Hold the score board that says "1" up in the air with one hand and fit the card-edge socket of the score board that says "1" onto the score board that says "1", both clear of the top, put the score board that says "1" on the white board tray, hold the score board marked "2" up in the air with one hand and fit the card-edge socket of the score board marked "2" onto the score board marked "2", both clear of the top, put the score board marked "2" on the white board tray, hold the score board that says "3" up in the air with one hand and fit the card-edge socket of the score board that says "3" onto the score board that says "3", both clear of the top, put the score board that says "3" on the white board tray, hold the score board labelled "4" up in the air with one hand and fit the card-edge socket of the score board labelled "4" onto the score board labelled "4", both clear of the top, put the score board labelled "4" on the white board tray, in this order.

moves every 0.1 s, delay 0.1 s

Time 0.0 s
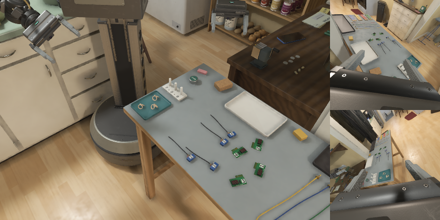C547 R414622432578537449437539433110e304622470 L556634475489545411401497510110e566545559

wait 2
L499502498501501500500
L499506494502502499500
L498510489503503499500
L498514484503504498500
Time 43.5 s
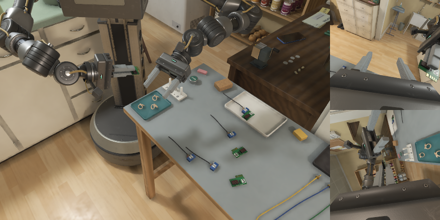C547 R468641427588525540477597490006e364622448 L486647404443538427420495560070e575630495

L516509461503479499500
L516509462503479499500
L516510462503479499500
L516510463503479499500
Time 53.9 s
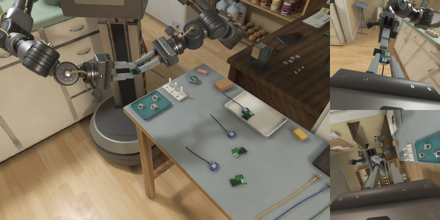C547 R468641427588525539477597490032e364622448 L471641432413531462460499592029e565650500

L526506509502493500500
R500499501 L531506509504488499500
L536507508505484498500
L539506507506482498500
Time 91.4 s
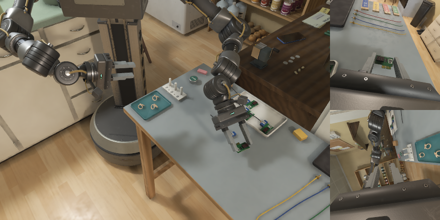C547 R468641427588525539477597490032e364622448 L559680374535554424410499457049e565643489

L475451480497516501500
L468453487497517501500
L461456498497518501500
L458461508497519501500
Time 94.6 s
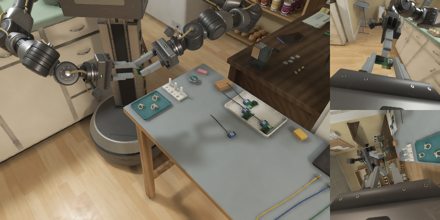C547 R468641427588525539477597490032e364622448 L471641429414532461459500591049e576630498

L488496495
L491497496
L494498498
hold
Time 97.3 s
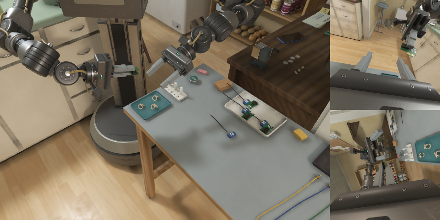C547 R468641427588525539477597490006e364622448 L489648416430537438433497574070e580626505

L535515464503480499500
L536515464503480499500
L535515464504479499500
L536515465504479499500
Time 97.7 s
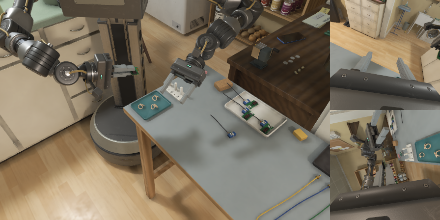C547 R468641427588525539477597490006e364622448 L501653403447540425417495556070e578629504

L536515467504480499500
L537516468504479498500
L538515470504479498500
L539516472504479499500
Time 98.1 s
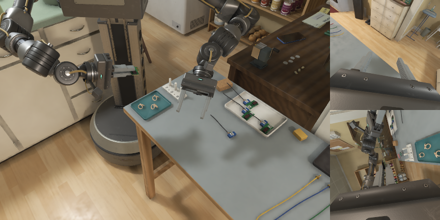C547 R468641427588525539477597490006e364622448 L518660388474546415404494526070e574636499

L542517475504480499500
L543518481504480498500
L545518488503480498500
L545520498503479499500
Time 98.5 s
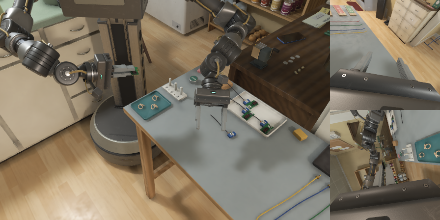C547 R468641427588525539477597490006e364622448 L533666380495550414400495502070e571639496

L544521510504479499500
L539520522504480499500
L533520532504480498500
L524522534504481498500
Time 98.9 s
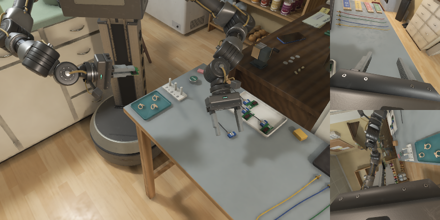C547 R468641427588525539477597490006e364622448 L551676387523555419404497471070e572640500

L516522531503483499500
L509522522502486499500
L504520513502490499500
L501514506501494499500
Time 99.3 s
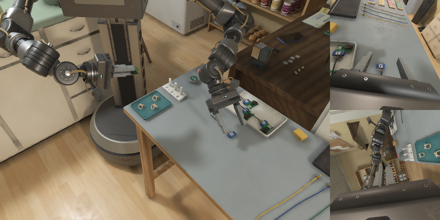C547 R468641427588525539477597490006e364622448 L556684396539557428412499453070e571643504

L500506502
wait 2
L500500500
hold
L500502500500500500473
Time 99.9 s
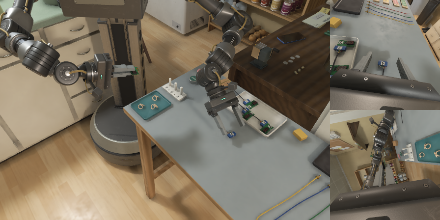C547 R468641427588525539477597490006e364622448 L556686397540557428413500451070e571643504

L500506500
L500510500
L500512500501499501500
L500511500
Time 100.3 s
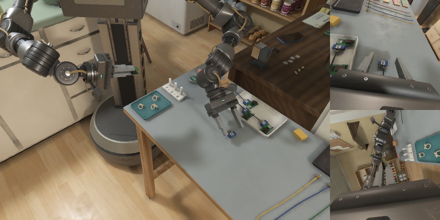C547 R468641427588525539477597490006e364622448 L557689397540557429413500451046e570644503

L499510501
L500507501
L500504500
L500502500
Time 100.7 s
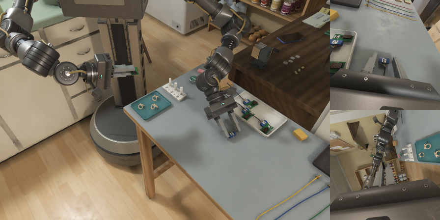C547 R468641427588525539477597490006e364622448 L556692397541558429413500450043e570645503

hold
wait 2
L500500500500500500460
L500500500500500500460
L500500500500500500460
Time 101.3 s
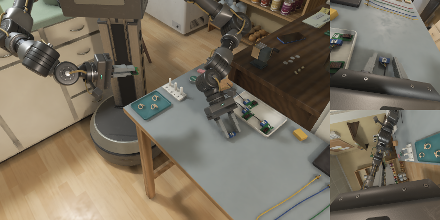C547 R468641427588525539477597490006e364622448 L557693397541558429413500450043e570645503

L499499500500500500460
hold
hold
L500494500e500501502
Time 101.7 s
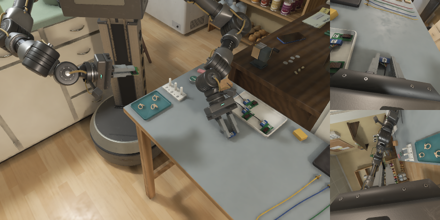C547 R468641427588525539477597490006e364622448 L556693397540558429413500450029e570645503

L500484500e502499503
L499472496499503500500e504496502
L497462487498508500500
L493456478498513501500
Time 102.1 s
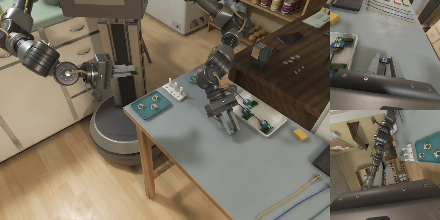C547 R468641427588525539477597490006e364622448 L556687396540558428413499451029e570644504

L488452470498517501500
L482451468497519501500
L474451470497520502500
L466453481497521502500
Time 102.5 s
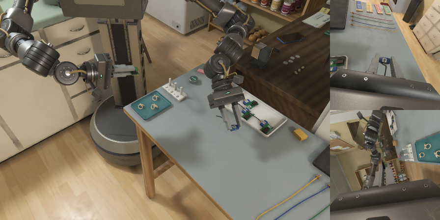C547 R468641427588525539477597490006e364622448 L552669386523555420404497471029e571640498

L459458494497521502500
L455466508496521502500
L454475520496521502500
L455482528496522501500
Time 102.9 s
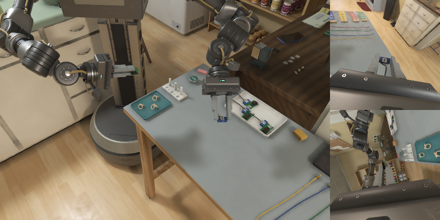C547 R468641427588525540477597490006e364622448 L536652382498552414400494499029e572634493

L457487532497522501500
L459491533497521502500
L460494535497521502500e509494522
L462497535496521502500
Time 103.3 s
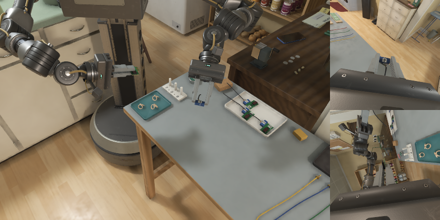C547 R468641427588525540477597490006e364622448 L518646396469547417405493531029e578628502

L464497535496521502500
L466498535496521502500
L466499536496522502500
L467500535496522502500
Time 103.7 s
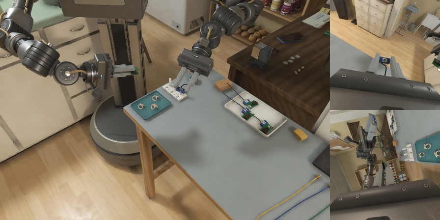C547 R468641427588525539477597490006e364622448 L505645408449543426416494554029e580627508

L467500534497521502500
L468500532497521502500
L467500531496521501500
L469499527496520501500
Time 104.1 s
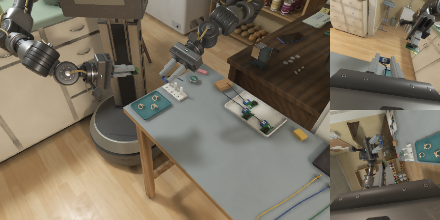C547 R468641427588525539477597490006e364622448 L492645422428538442435495576029e580627511

L471498521497518501500
L475497512498514501500
L479497503499509501500
L486497499500505501500
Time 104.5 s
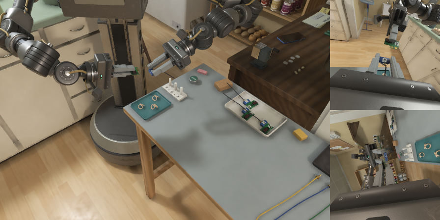C547 R468641427588525539477597490006e364622448 L481644431416535459456498590029e578630507

L494498498500502500500
hold
hold
hold
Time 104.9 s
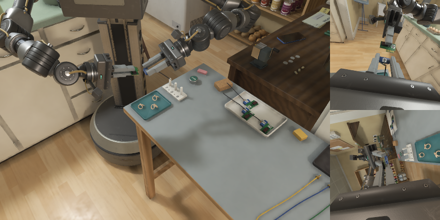C547 R468641427588525539477597490006e364622448 L477644431414535463460498592029e577633503

L495498502
L491496504
L489495505499499500500
L490495504
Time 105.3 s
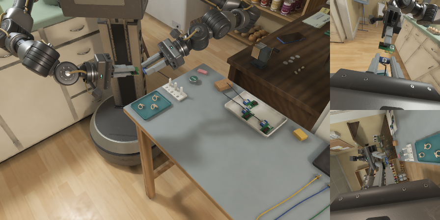C547 R468641427588525539477597490006e364622448 L476643431414535463460498592029e576633503

L492497501
L494498499
L494498497
L494498497
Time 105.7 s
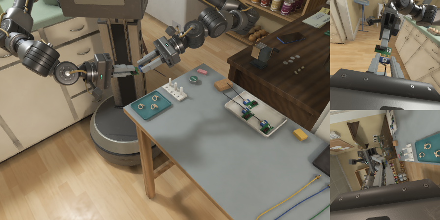C547 R468641427588525539477597490006e364622448 L472642432414534462459499591029e574635500

L493498497
L492498497
L491497497
L492497497500500501500
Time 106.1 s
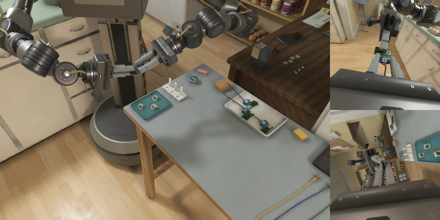C547 R467641427588525539477597490006e364622448 L470641431414535462459499591029e573636498

L494498498
hold
L499499500
L502500502
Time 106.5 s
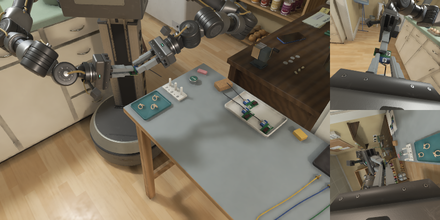C547 R467641427588525540477597490006e364621448 L469641430414535462459499591029e572637496

L503501502
L503501502
hold
hold
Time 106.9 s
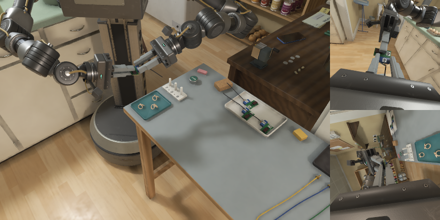C547 R468641427588525540477597490006e364622448 L470641431414534462459499591029e573636498

hold
R499500500500500500526
hold
hold
hold
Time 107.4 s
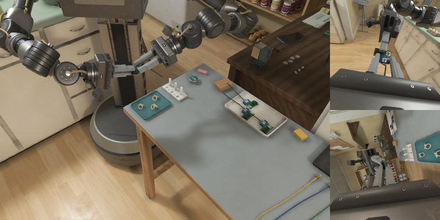C547 R468641427588525540477597490018e364622448 L470641431414534462459499591029e573636498

R500499500
hold
L505501503
R500500500 L513504506
